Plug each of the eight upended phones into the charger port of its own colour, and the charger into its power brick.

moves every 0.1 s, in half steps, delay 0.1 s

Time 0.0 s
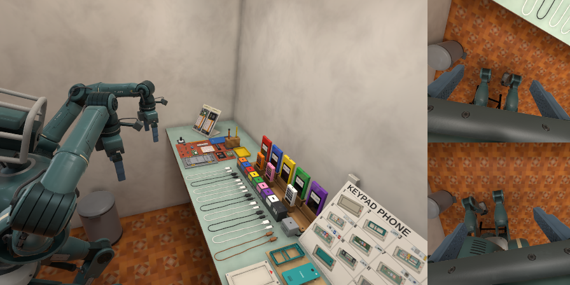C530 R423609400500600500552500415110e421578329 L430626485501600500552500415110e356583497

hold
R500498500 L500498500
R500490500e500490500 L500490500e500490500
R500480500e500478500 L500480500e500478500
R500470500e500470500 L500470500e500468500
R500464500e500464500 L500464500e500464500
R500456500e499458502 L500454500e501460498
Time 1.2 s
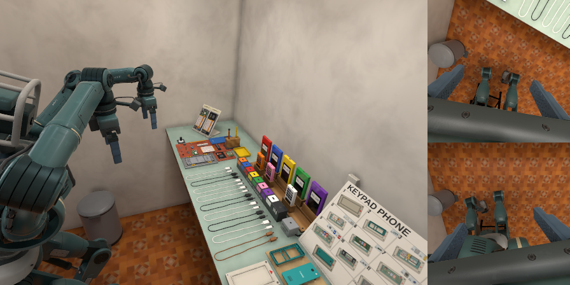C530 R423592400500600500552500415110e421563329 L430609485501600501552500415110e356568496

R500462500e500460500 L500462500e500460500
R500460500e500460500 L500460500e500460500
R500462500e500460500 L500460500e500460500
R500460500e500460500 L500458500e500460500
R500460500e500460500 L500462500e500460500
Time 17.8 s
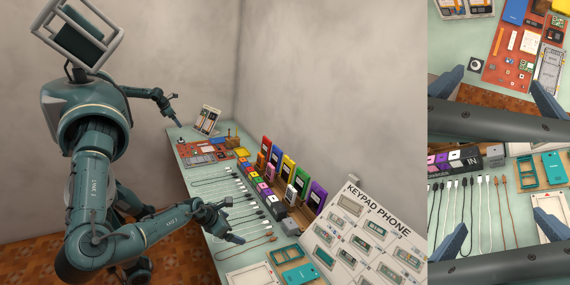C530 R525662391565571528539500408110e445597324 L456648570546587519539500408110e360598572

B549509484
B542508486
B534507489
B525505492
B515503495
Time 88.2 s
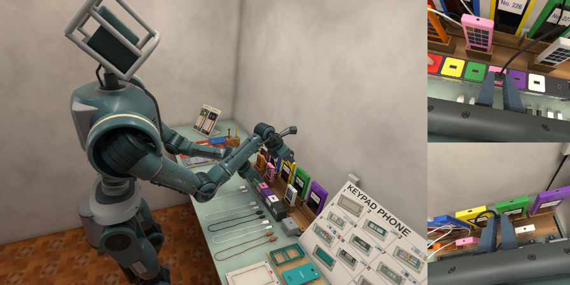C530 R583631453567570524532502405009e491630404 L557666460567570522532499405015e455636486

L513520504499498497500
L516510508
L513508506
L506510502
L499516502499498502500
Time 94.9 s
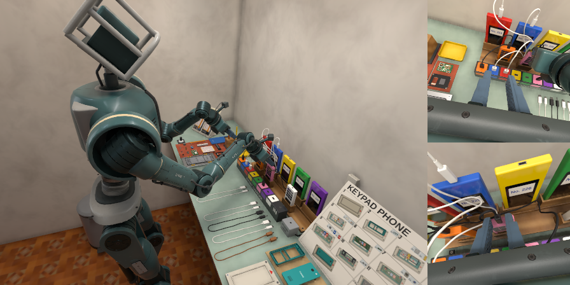C530 R572654480567570525533502406026e487630410 L526630497568570523533498406026e439639517

R494492498 L488500504
R485482495 L478500508502502501494
R472466490498498499500 L468504508506508502500
R463456485494496498500 L461510508515516505500
R458460482483482494500 L472520495532532511500
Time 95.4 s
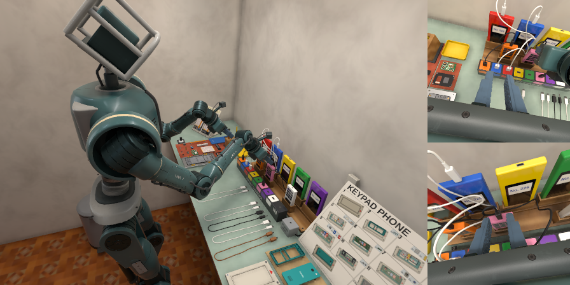C530 R567649478567570525534501406026e485633408 L520630499568569522529502404020e433639521

R457472477470466490500 L492528480547548516500
R458486473454452485500 L506534470556558521500
R459496471441440480492e524508441 L510538465560562522500
R460500470437434479500e532502435 L510538465562564523500
R460500470437434479500e532496437 L510538465563564521500
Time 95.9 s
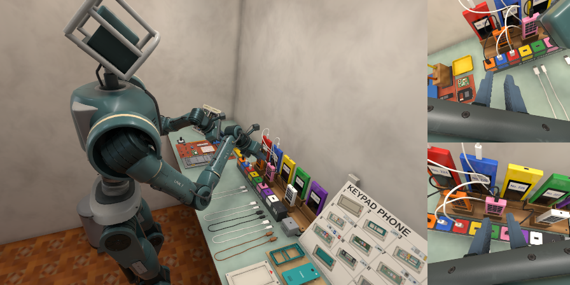C530 R555643471567570524565461435018e489636394 L519639492568570523478549416020e436632530

R461502470437434479500 L510538463561564520500
R466504470437434479500 L510538465560564522500
R478510465437434479500 L510538465562564523500
R492516461437434479500 L510538463562566523500
R503520459437434479500 L510536463560566522500
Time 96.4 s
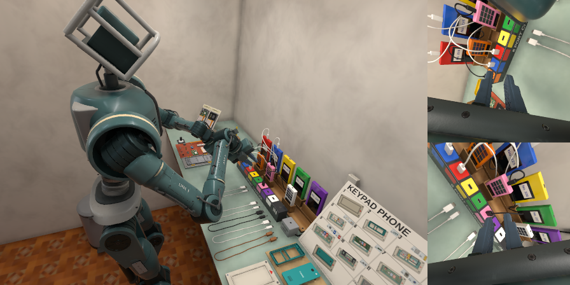C530 R546645462567570524569429514018e498631377 L522649482567570523432571484020e445624532

R508524456437434479500 L510536465560564522500
R511526455437436479500 L510538465563564521500
R511524455437436479500 L510538463563566521500
R513524456437434481500 L511536466560566522500
R510524457439434482500 L510538470558564522500
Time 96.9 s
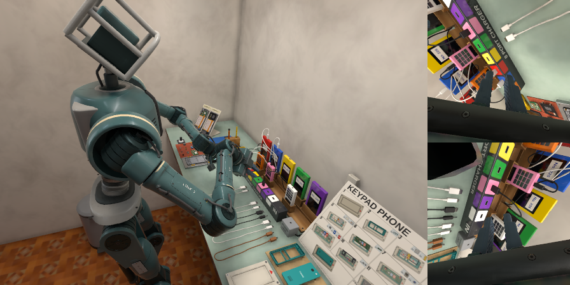C530 R549652450567570523523451584018e506620361 L525660473567570523435541564020e457617528

R510524459441436480500 L510544478552558520500e539472479
R509524461445442482500 L511550487545546517500
R508516471458456486500 L514558496528530510500
R504510482473472493500 L514562503513514504500
R503504492486488497500 L509548505
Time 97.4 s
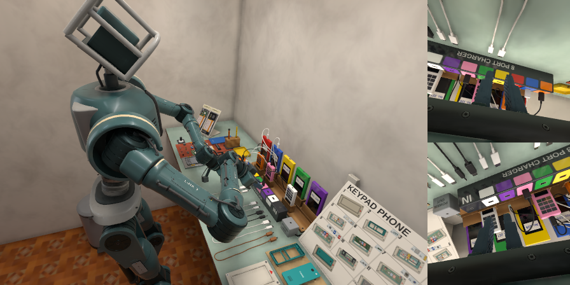C530 R551657440567570523471496596018e509611352 L528674469567571523466501594020e463615522

L505530504500502500500
R500500500500500500500 L502516501
hold
hold
hold
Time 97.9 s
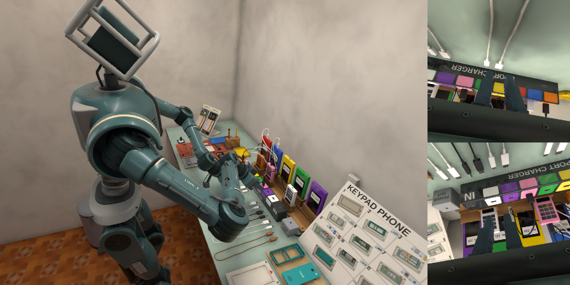C530 R551658440567571523468500595018e509611352 L529680469567570523468500595020e462616521

L509510503
L520522509
L528530511
L530534512
L524530510
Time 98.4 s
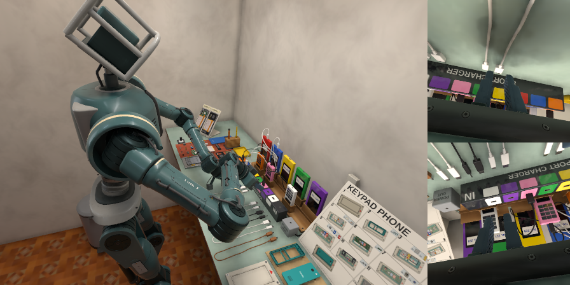C530 R551658440567571522468500595018e509611352 L535686471567570523468500595020e463618519

L518522508
L515516505
L511512504
L506506502
hold
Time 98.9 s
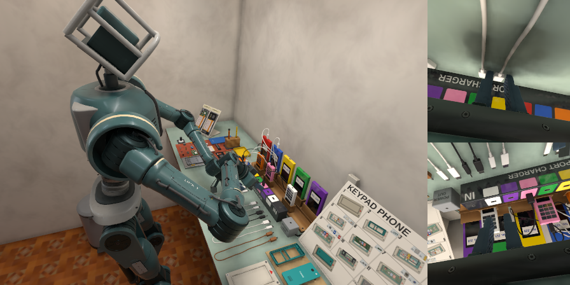C530 R551657440567571523468500595018e509611352 L538689472567570523468500595020e463619517

L503504503500498500480
hold
hold
hold
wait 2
L501494504
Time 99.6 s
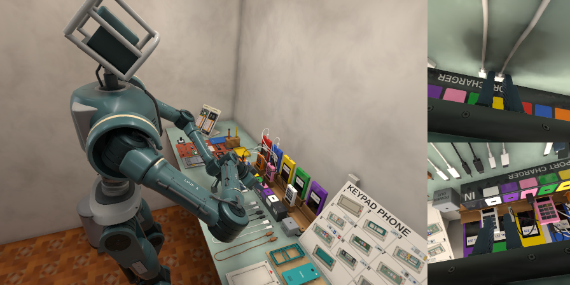C530 R551658440567571523468500595018e509611352 L539689472567570523467500594015e463619516

R499502502 L497482509
R490504511 L487464521
R477510524 L475450536
R457518547 L459448558
R440524564 L449452578
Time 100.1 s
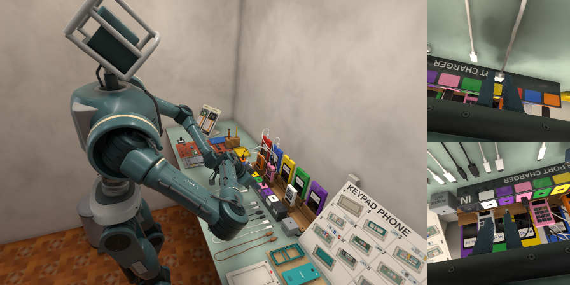C530 R546660445567571523468500595018e509614358 L533679481567570523467500594015e459613528

R433528575 L441458588
R432532576 L438458591e432452585
R445538564 L439460589e428448577
R465544547 L445462583
R489552528 L459472560
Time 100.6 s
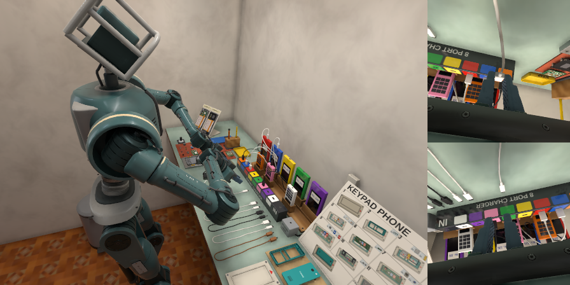C530 R531670463567571522468500595018e505623377 L517668505567570523467500594015e440601550

R504554512 L475482538
R509542503 L490492518
R508526503
R504512501
hold
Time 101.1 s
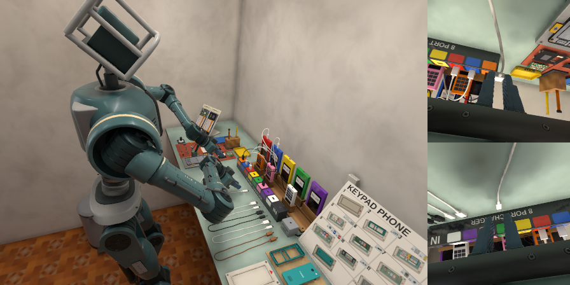C530 R533679465567571522468500595018e502626379 L514666510567570523467500594015e435598553

hold
R509512503500504500500
R519522506501510498500
R524530510501516498500
R528534511500518500500
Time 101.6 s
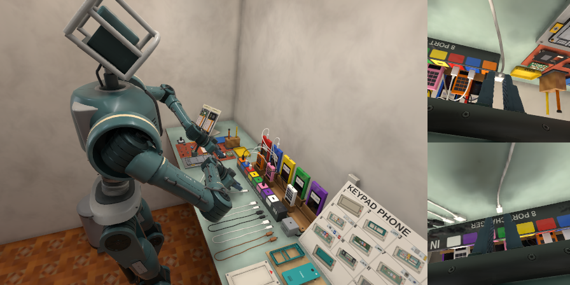C530 R536684466569570518475500597018e501628383 L514666510567570523467500594015e435598553

R526530511502512501500
R521522507
R514516503500500500500
R510512501
R506508502
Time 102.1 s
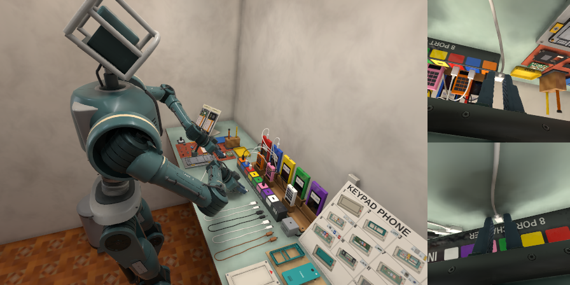C530 R541689468569570514480500598017e499629388 L514666510567570523467500594015e435598553

R504504501500500500483
hold
hold
hold
L500500500
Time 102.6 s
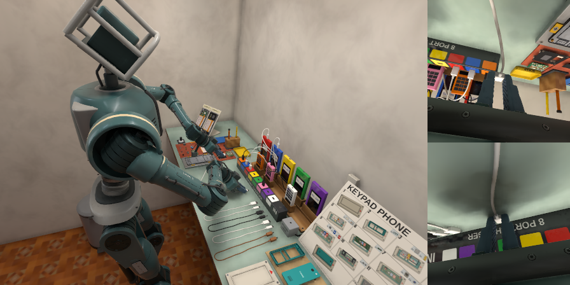C530 R541689469569570515480499598011e499629389 L514666510567570523467500594015e435598553

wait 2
R504486495 L511488497
R506464489 L525470496498500499500
R510428484502502501500 L544446494
R511404479506508502500 L558428490496496499500
R517400474521522505500 L561424489483482494500
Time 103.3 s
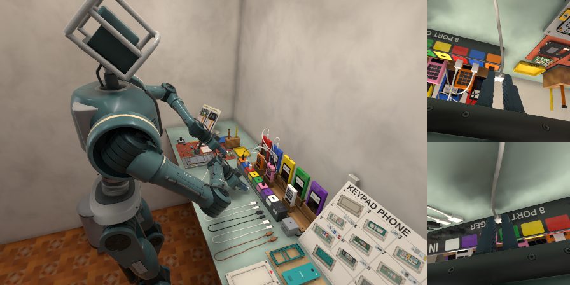C530 R542681467569570515480499598011e502626385 L519659509567570523467501594015e438596553

R518410472537536508500 L554432491470468490500
R517422474551550511500 L545442492456454485500
R514428477561560512500 L540450494447444482500
R516430478563564513500 L538456494443440481500
R516430478563564515500 L536458493444440479500
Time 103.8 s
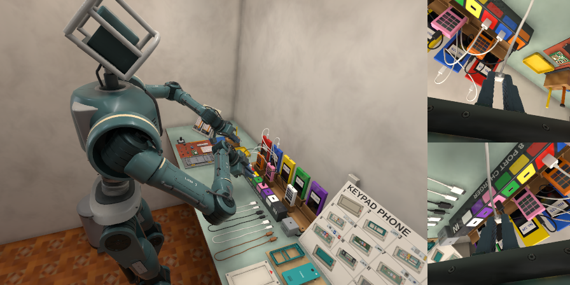C530 R546657460569571516518461590011e504625376 L533642507567571523440533573015e445594549

R513430479564564515500 L531468489444440479500
R513432479564564515500 L525484483443440481500e520526477
R518436483564564515500 L515508473443438481500e517536474
R526444492564564515500 L505530466444438479500
R537460508564564517500 L500542462444438479500
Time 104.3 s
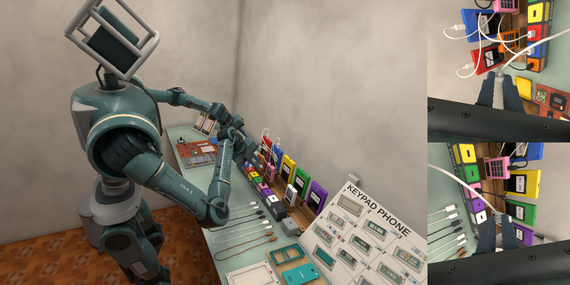C530 R551636454568571519568429518011e498631378 L540637501567571523428569494015e451604542

R549478523564564517500 L501544460441440480500
R558488534562564517500 L501544460441440480500
R563492540562564517500 L499544460443440481500
R564494541564564517500 L499544460443440481500
R564494541564562517500 L501544460444438479500
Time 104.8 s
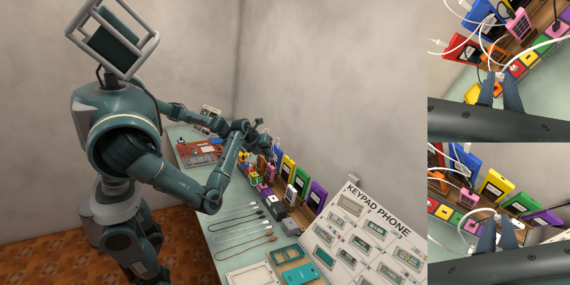C530 R564631460567571520568452445011e495631393 L540647491567571523460559430015e451619532

R564496541558558517500 L499542460442438478500
R563500538548550514500 L501542460443440481500e485552444
R561506531533532509500 L506542468449448483500
R559512524518516504500 L515538475459456484500
R545512517 L528532491473470491500
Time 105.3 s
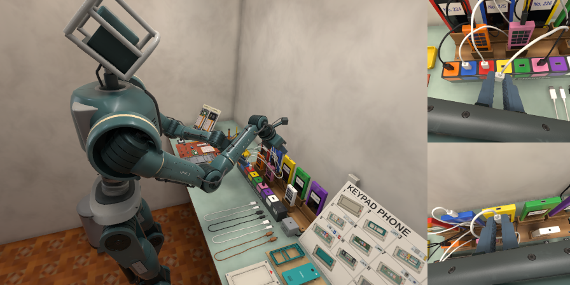C530 R583632471566571523533499406011e497620411 L541660481567571523522511403015e447636513

R528506511 L540524505487486496500
R515502505 L537514510
L523508508498500499500
L511502504
L504500501
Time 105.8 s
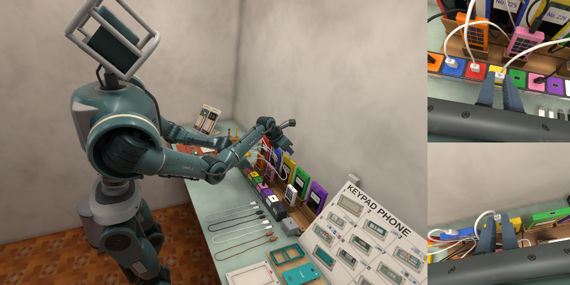C530 R589633473567571523532501405011e498617412 L549665481567571523532500405015e450635510

hold
hold
hold
L502512501498498499500
L506522502
L513520504498498499500
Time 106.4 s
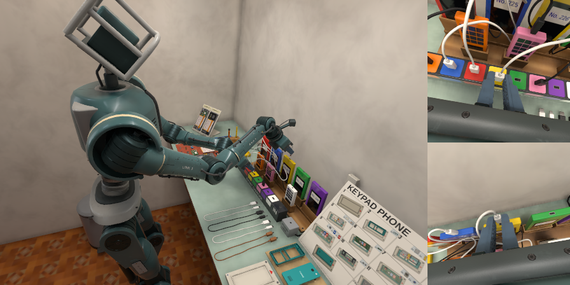C530 R589633473567571523532501405011e498617412 L550667482567571523532500405015e450636509

L516512508
L513508504
L504510501
L499516502499500502500
L497524503499500504500
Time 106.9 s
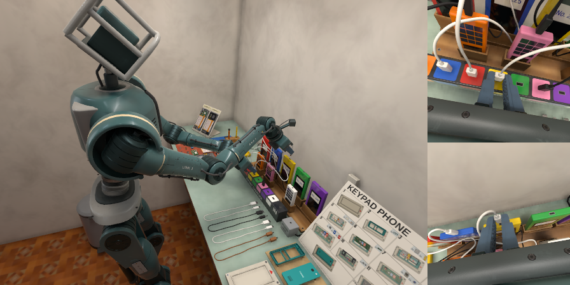C530 R589633473567571523532500405011e498617412 L553671483567571522533499406015e451636508

L495528503498498506500
L493534502499498508500
L491534503
L491536503499498510500
L495522503500500506500e501498504
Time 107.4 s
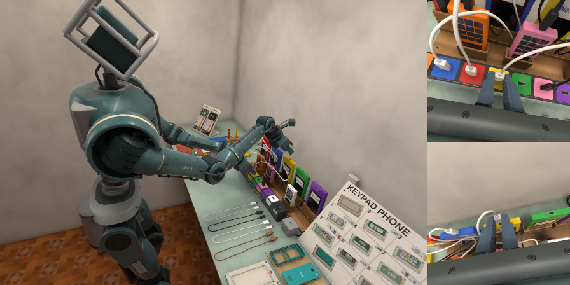C530 R588633473567571523532501405011e498617412 L553672483567571523534499406015e451636507

L500508500500500500500
L500504500500500500500
hold
hold
L500504500500500500511
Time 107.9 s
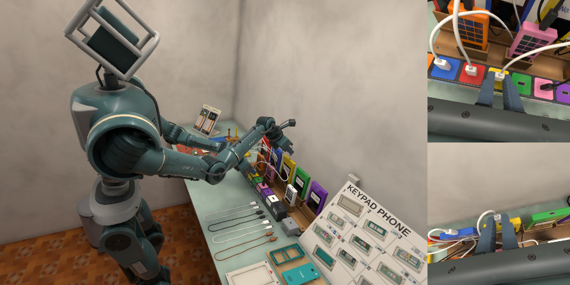C530 R589633473567571523532500405011e498617412 L553672483567571523533499406015e451636508

hold
hold
hold
L496494499
L489484496
